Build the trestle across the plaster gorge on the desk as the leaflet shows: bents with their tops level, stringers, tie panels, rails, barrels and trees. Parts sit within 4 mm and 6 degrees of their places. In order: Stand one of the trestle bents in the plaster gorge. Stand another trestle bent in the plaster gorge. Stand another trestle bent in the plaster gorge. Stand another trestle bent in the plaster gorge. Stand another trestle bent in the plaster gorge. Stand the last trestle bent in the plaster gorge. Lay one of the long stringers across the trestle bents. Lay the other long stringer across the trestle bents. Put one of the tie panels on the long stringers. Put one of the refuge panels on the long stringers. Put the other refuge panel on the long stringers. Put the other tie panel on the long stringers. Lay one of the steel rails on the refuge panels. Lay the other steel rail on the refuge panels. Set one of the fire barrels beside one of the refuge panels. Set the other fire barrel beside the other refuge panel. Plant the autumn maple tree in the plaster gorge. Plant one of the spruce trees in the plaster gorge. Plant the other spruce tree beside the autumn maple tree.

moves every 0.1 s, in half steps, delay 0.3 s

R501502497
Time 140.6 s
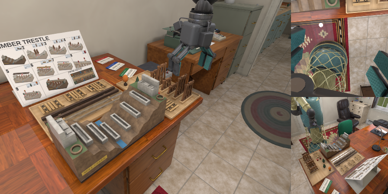C535 R539561374500600500591500541112e617426328

hold
R501500495 B501500501
R502500492 B503500502
R502500492 B504500502
R504502491 B505500503
R507500489500502500500 B506500504
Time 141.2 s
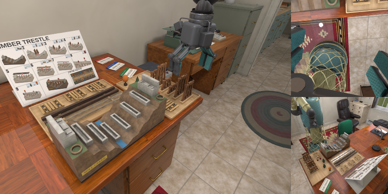C535 R539561374500600500591500542112e617426329

R511500487 B507500504
R513500486 B508500504
R514500485500502500500 B509500505
R516502484 B511500506
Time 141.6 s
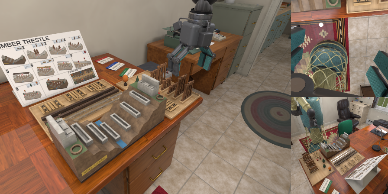C535 R539561374500600500591500542112e617425330

R517502481 B512500507
R518502480502502499500 B512500507
R522500478502504499500 B513500508
R525500476 B514500508
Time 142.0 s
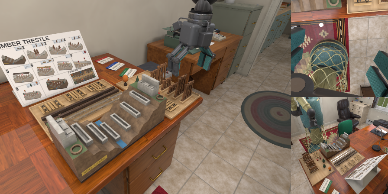C535 R538561374500600499591501542112e615423332

R526500480500502500500 B514500508
R527500479500504500500 B515500509
R528500477 B516500509
R528500477499504498500 B516500509
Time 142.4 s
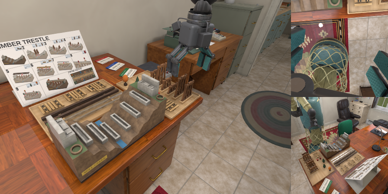C535 R538561373500600500591500543112e614420333

R528502477 B516500510
R531502477500504500500 B516500510
R531500477500504500500e551494508 B517500509
R530498476500504500500e550494510 B517500509
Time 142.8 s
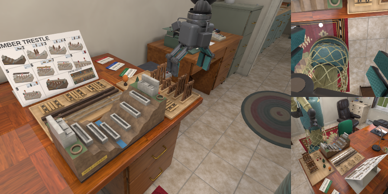C535 R538561373500600500591500542112e612418335

R531502477 B517500510
R533502476500504500500 B517500510
R530500476 B516500510
R530500476499504498500 B516500509
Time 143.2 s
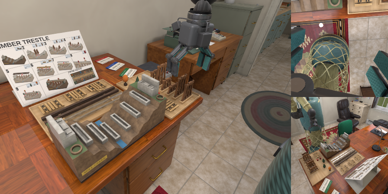C535 R538561374500600500590500543112e611416339

R531500477 B516500509
R530502480500504500500 B515500509
R527500482500504500500 B514500508
R525500483500504500500 B514500507
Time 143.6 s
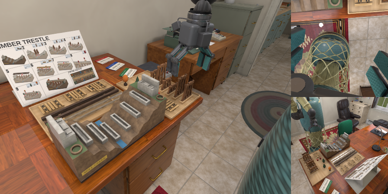C535 R538561373500600499590500543112e610414342

R522502487e549498509 B513500507
R521504488499502498500e558500520 B512500506
R519502489499504498500e567502528 B512500507
R518502487e569504532 B511500507
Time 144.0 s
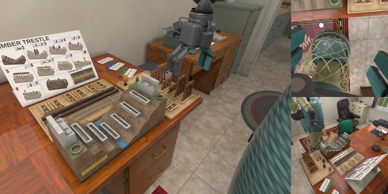C535 R539560373499600500591501542112e609413345

R517502486502502499500e568504530 B509500506
R516500488502502499500e565504529 B508500505
R516500491500502500500e563504526 B508500504
R512502493500502500500e559504521 B507500503
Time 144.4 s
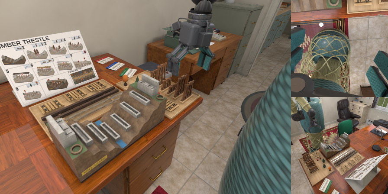C535 R538561374500600500591500542112e611413354

R510502494e553504520 B505500503
R508500493500502500500e552504518 B504500503
R506500494e547504514
R503502498e544504512 B501500500
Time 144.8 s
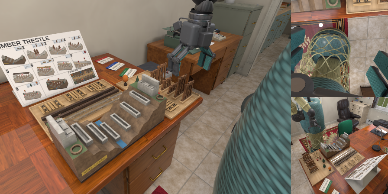C535 R539561374500600500591500542112e614414360

R502502499e541504511
R500502500500502500500e540504509
hold
hold
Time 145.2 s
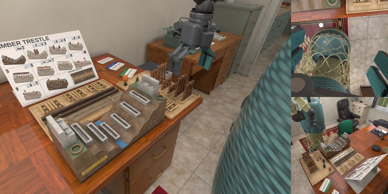C535 R539561374500600500591501542112e615414362

R499496498e548506516
R498490501500498500500e559508526
R494490522500486500500e562516543
R491496544500474500488e558524561
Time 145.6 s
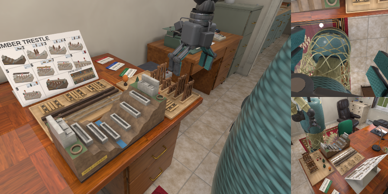C535 R540560374500600500591501541112e615414362

R486508568500460500500e555536586
R485518582502448499481e550546603
R485524590502444499500
R485528590502444499487
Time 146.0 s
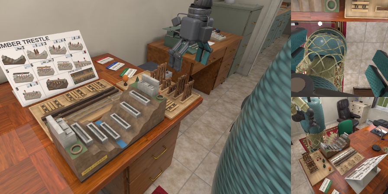C535 R538559383499600499581501558099e621419374

R484528588502442499500
R482528589503442501487e550568591
R483530591503444501500e550570587
R485530590502444499488e546570580
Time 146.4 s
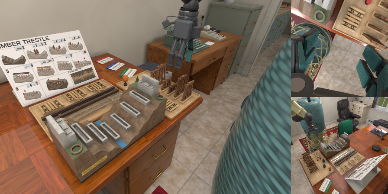C535 R535564403500600499549501587077e623431396

R484530588502442499500
R484530588503442501488
R484530588503442501500
R484530588503442501489e536570558
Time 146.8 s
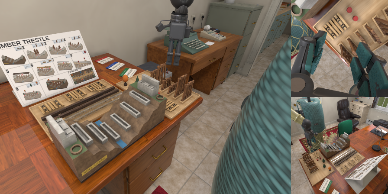C535 R532570420500600499513501599055e626442410

R484530588501442502500
R486532587500444500490
R484534581502446499500
R485532574503450501500e521558536
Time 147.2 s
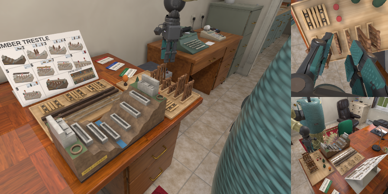C535 R529577443500600499463501593033e628460426

R486530556503460501500e522550529
R493528539503472501500
R494520517501486502500
R495512503
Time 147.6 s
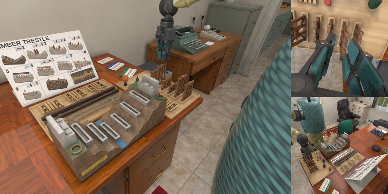C535 R526584459500600499432501574024e627471434

hold
hold
hold
hold
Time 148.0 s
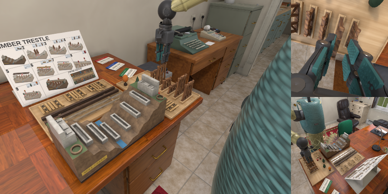C535 R526587461500600500428500569024e626474436

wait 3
R496502498
hold
hold
R499502498
hold
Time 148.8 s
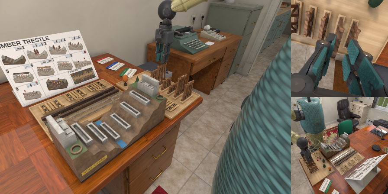C535 R525587461500600500428500569024e626474436

hold
R501508497
R504516495
R504528495
R502534496
R501532497
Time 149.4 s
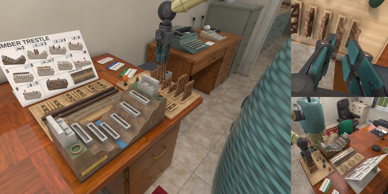C535 R526589461500600500428500569024e626474436

R499524498
R499516498
R499510498
R499506498
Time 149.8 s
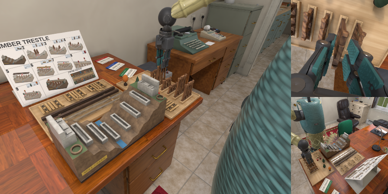C535 R527595460500600500428500569024e624476437

hold
R499502498500498500483
hold
hold
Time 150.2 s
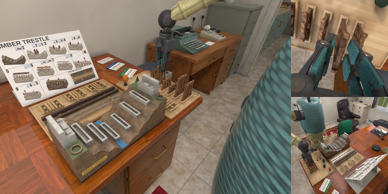C535 R527596460500600500428500569024e624476437

hold
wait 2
R497494499e529506502
R497482499e532502500
R499462498e537490492
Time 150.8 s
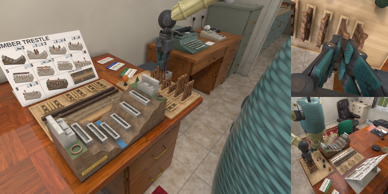C535 R527596460500600500427500569009e624476437

R498442497502502499500e540482486
R495420491502512499500
R491404484500522500500
R485398474500528500500e532454468
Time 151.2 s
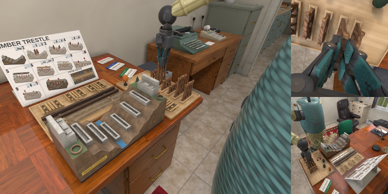C535 R527588460500600500428500569009e626474436

R477400465499530498500e524454465
R470408453499532498500e513450462
R464416442500532500500e506450459
R457428430500532500500e498450460
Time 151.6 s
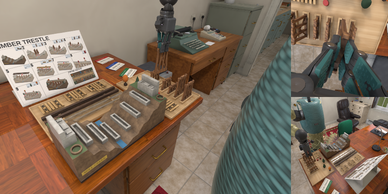C535 R524566455500600500443500582009e628462428

R451440420499532498500e489452460
R447452413499532498500
R445464409500532500500
R444474408498532501500
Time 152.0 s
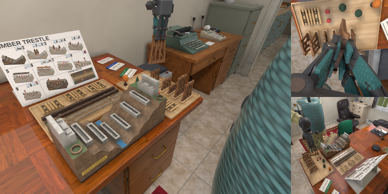C535 R515549441500600500465500594009e622450418

R443484406498532501500e471466459
R440494405500532500500e467468459
R442498404500532500500e465468456
R441502402498532501500
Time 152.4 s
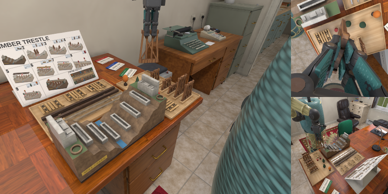C535 R503543420500600500489500599009e609439407

R442508404498532501500
R443516406498532501500
R443524406498532501500e458480451
R444534408500532500500e454486453
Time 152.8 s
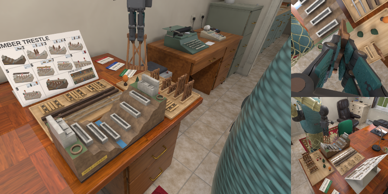C535 R491543399500600500514500599009e593432393

R446544411500532500500
R450558418498532501500
R455570427498534501500
R461584441499534503500
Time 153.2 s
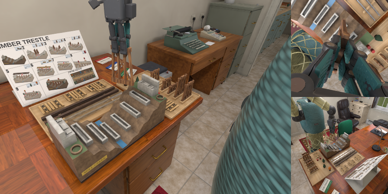C535 R479550379501600500538499592009e575429379

R468594454499532503500
R478596466500528500500e453518483
R486594480500524500500
R493578492
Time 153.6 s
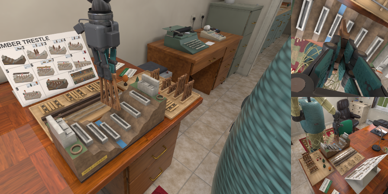C535 R471567365500600500561500580009e557432366

R497558495
R499534498
R498518501
R498508501
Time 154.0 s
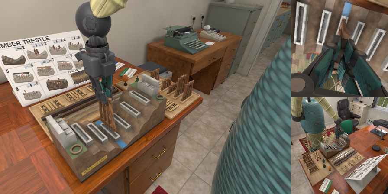C535 R469584363501600500569500573009e545438363

hold
R499502498500502500500
hold
hold
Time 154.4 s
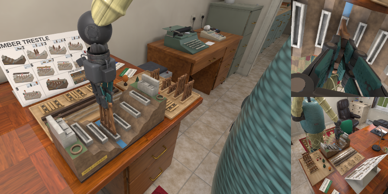C535 R469586363500600500569500573009e543439363

R501502502
R505502501501500502500
hold
hold
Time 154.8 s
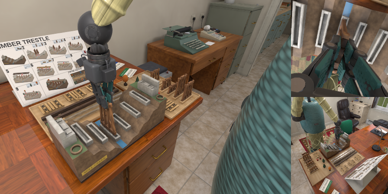C535 R469586363500600500569500572009e543439363

hold
hold
hold
hold
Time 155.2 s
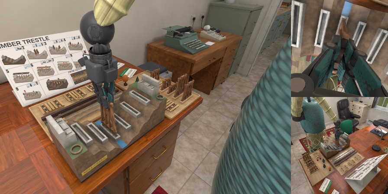C535 R470586363499600500569500572009e544439363

R498506501
R498512501
R500514500499500498500
R499512498
R497512499e521494520
R497512499e522496526
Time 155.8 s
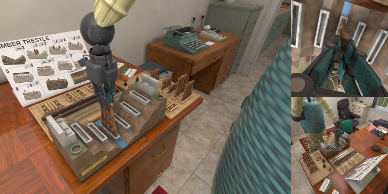C535 R470588363500600500569500572009e543440363

R500512500e524496533
R500512500e524496533
R499514498e521494525
R497512499e521492516
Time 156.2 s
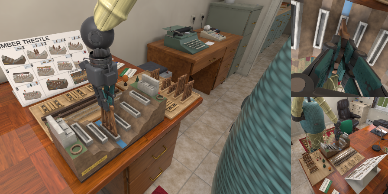C535 R470590363500600500569500572009e542441366

Re521490513
R499504498
hold
hold
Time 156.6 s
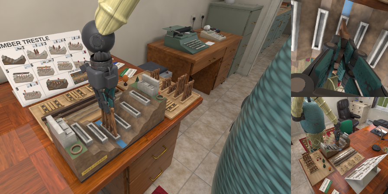C535 R470592363500600499569500572009e541442367

R497502499
hold
R497502499500500500515
hold
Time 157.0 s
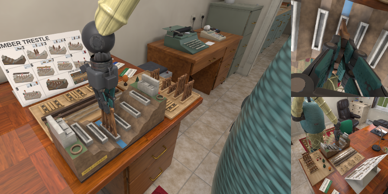C535 R470592363500600500569500572009e541442367

hold
hold
hold
hold
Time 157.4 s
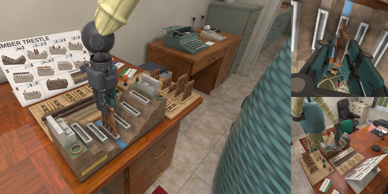C535 R470592363500600500569500572024e541442367

hold
hold
hold
R500496500
